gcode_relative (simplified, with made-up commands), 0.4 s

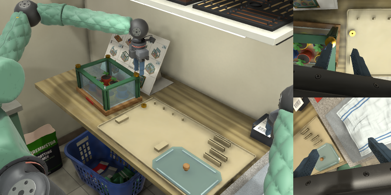R 679 -559 308, 31 14 -94, -27 -94 -23, 110. L 788 226 190, -1 0 -100, -18 -98 0, 42. Base. Camera -43 -835 920, 53 64 -55, 77 -64 0

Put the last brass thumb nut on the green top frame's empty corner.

T2 G91 G1 X-1.3 Y-5.8 Z-0.6 A-0.2 B-0.3 C16.0 S42.2
